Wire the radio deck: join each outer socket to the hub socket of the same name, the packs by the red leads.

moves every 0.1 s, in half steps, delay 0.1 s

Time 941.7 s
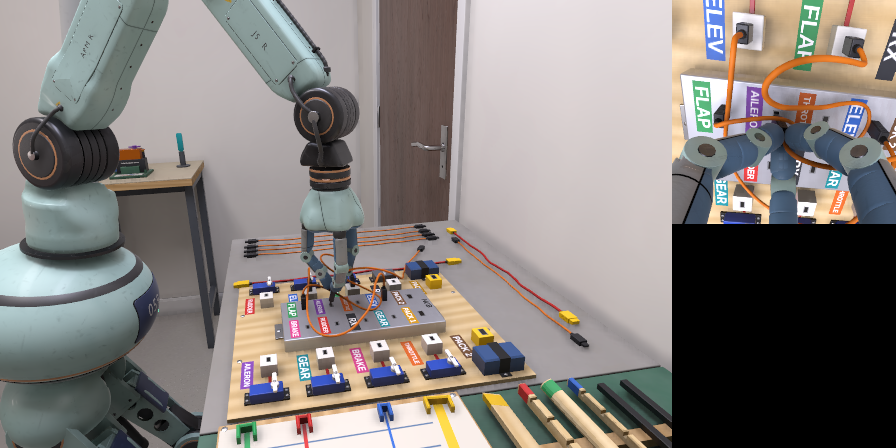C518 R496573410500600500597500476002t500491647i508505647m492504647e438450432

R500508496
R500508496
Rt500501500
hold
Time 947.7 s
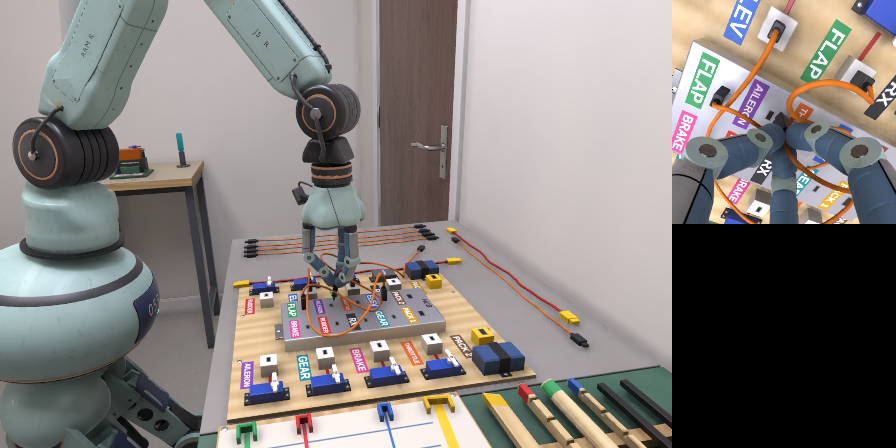C518 R497572412500600500599500516002t500492647i508505647m493504647e438449433

R500500500
R500500500500500500500
hold
R500500500500498500500
R500500500500482500500
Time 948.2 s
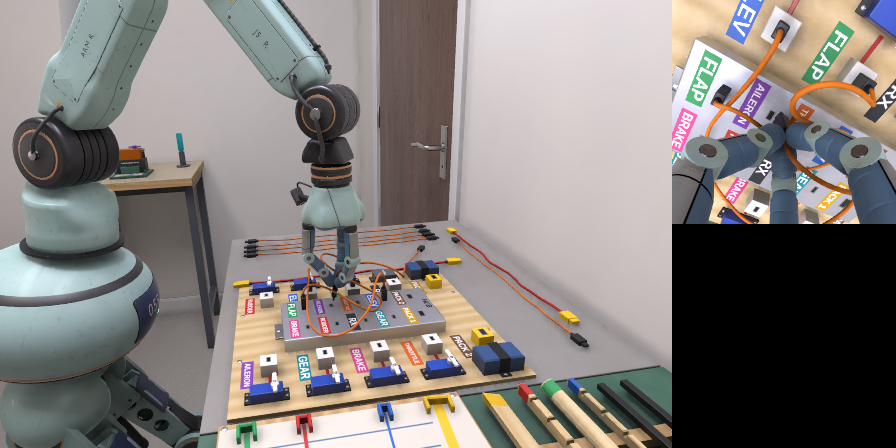C518 R497572412500600500598500518002t500492647i508505647m493504647e438449433

R499500502500466500500
R497500501500462500500
R497500501500466500500
R498500499500480500500
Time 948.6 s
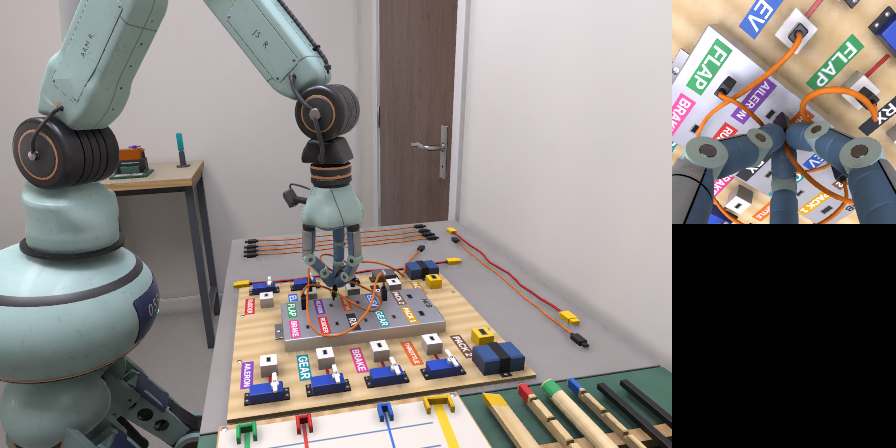C518 R496572412500600500593500537002t500492647i508505647m493504647e438449433

R500500500500492500500
hold
hold
hold
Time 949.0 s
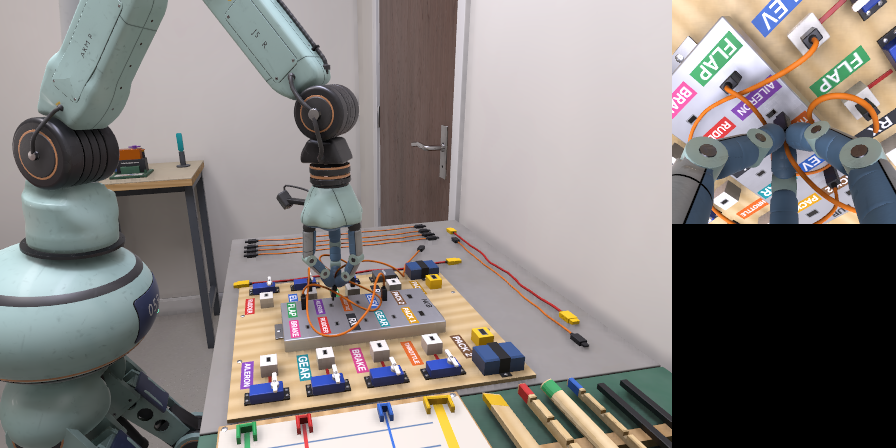C518 R496572412500600500589500546002t500492647i508505647m493504647e438449433

R496500494
R492502488
R496504490
R500506496
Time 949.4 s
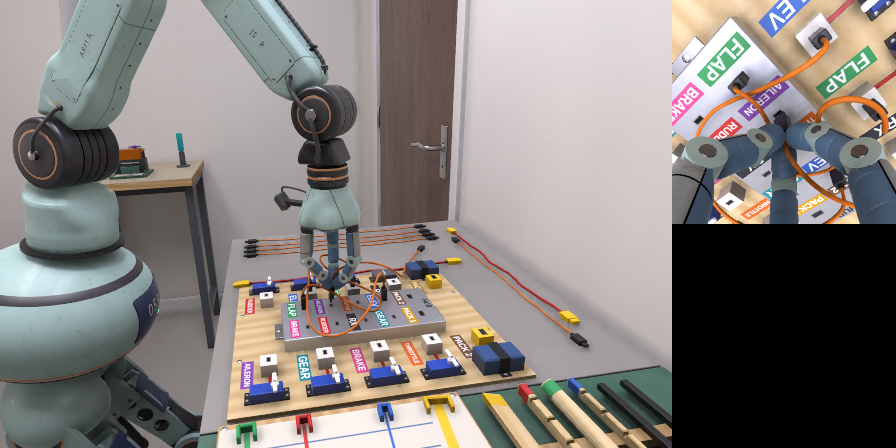C518 R495572410500600500589500546002t500492647i508505647m493504647e437449433

R503508499
R503508497
R503506497
R503508499i498498499
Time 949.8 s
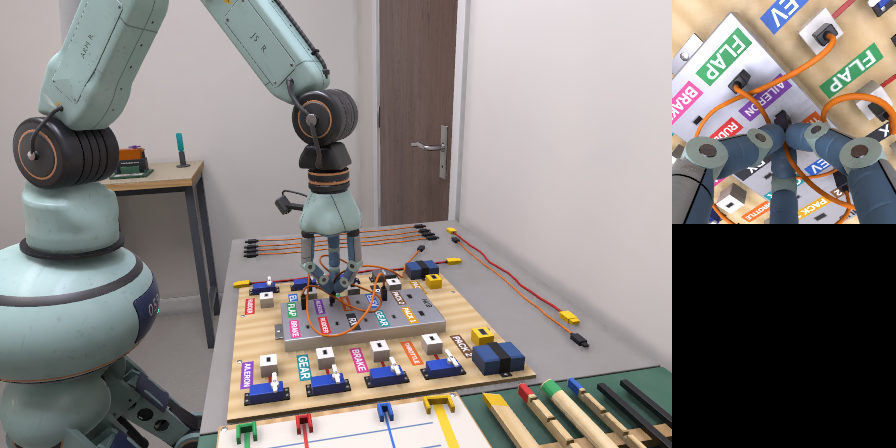C518 R496573410500600500589500546001t500492647i508505647m493504647e438450432

Rt500501499i497497499
Ri497496499
R498504499i496495499
Rt500502499i496495498m501500500
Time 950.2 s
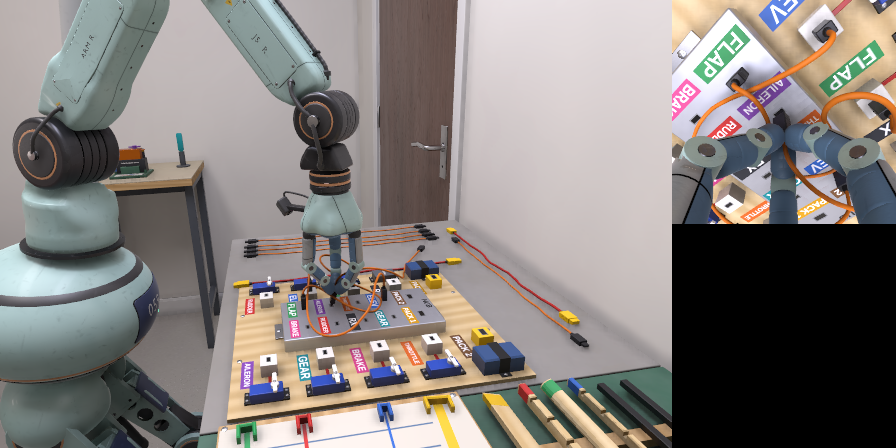C518 R496574410500600500589500546001t500491647i507505647m492504647e439450432

Ri496494497
R496504500499496502500t500504499i497494497
R491504501499490502500i498494496
R489504500500490500500
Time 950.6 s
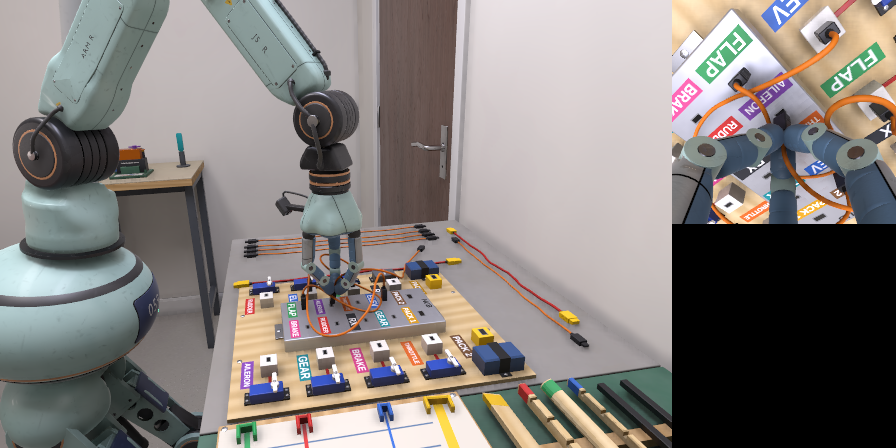C518 R496574410500600500588500548001t500492647i506505647m492504647e439450432

R491506501500492500500i499493496
R494506500500478500500t500502499i498492496
R496506499500468500500t500501499i498493497m502499498
R498508499499494502500t500500499i496495498m503498497
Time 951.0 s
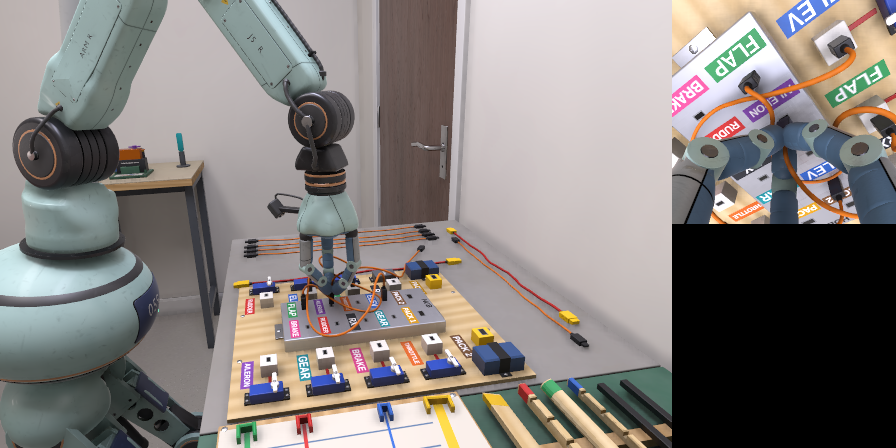C518 R494574410501600500581499559001t500493646i508502645m492505648e438450432

R500510500499528502500i495497500m504497496
R502510501500542500500t500500501i494500501m505497496
R502512501500540500500i492503501m507497497
R500514500500512500500i492507501m504499499
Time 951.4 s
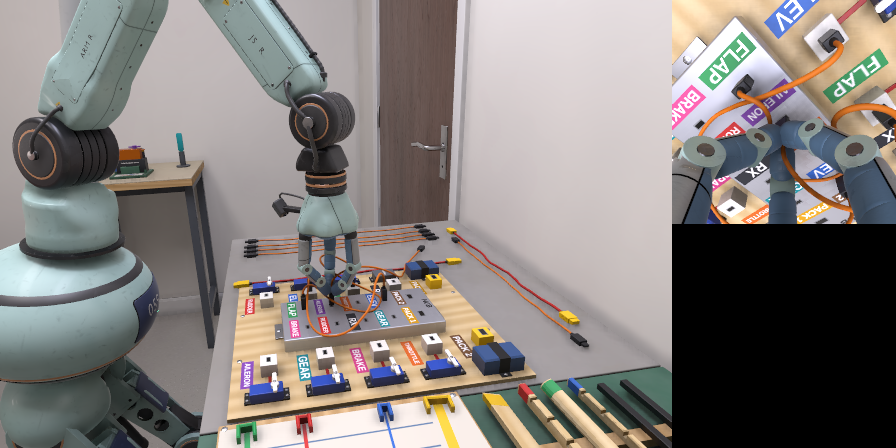C518 R495574410500600500590500544001t500491647i507500646m491503646e438450432

R498518499500484500500t500501499i492511501m505500499
R498522499499478502500i492515501m507500499
R500524500499486502500i493516499m506500499
R501528498500494500500i494516498m507499498
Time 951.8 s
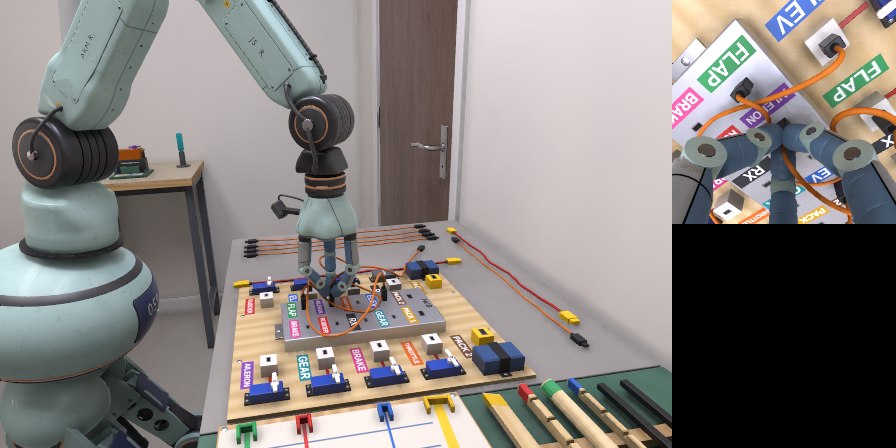C518 R494575410500600500587500550001t500491647i506504648m491505647e439450432

R501530498i495515497m508498497
R500524500i495515497m509497497
R497516501i500501499
R497506501t500503500i504490501m505499500
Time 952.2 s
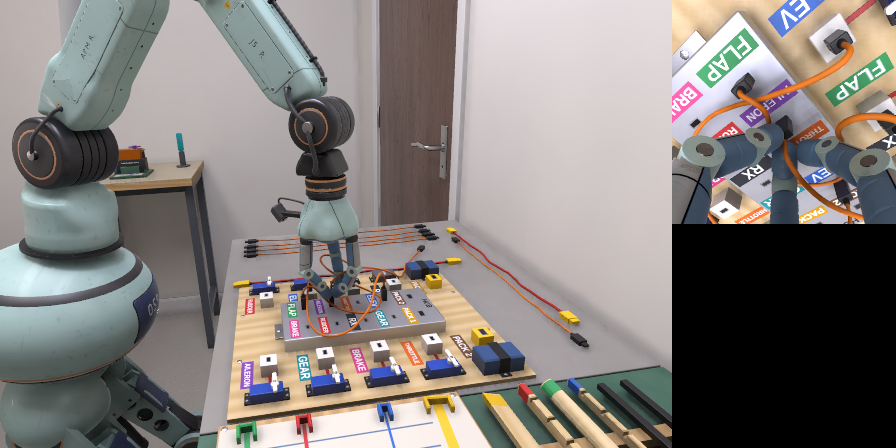C518 R495576410501600500586499551007t500491647i501518644m495504645e439451432

R497494501
R497486501t500502499i503489501m498501501
R497478501t500502498m497501500
R500476500t500501499m498500500
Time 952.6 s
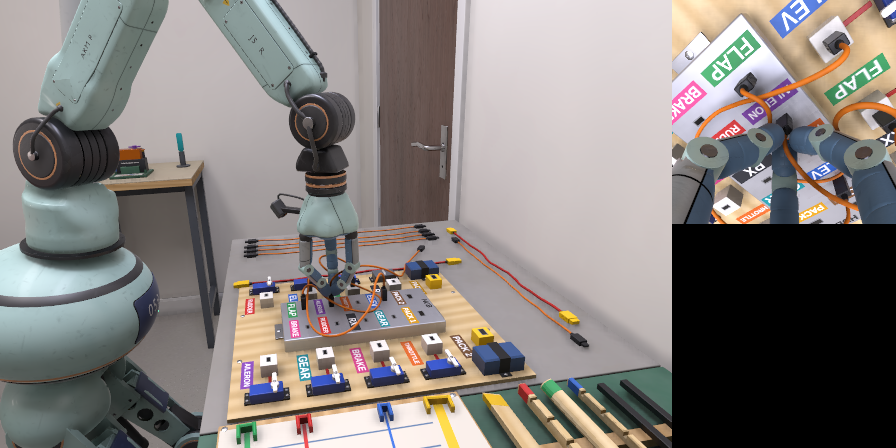C518 R495574410500600500586500551002t500491647i508507647m494504647e438450432

R500480500
R500488500
hold
Rm502500499
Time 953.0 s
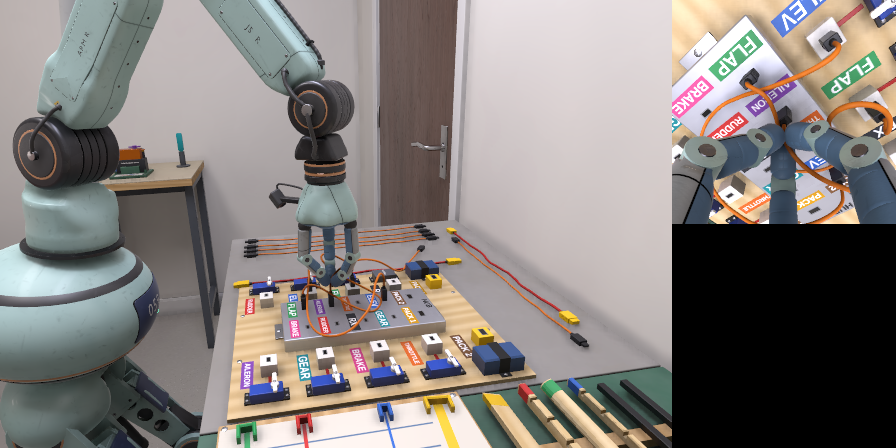C518 R494570410500600500586500551002t500492647i508504647m491504648e436448433

hold
Rt500495500i510506500m497502499
Ri509506499
Ri509506499
Ri511507500
Ri513507500
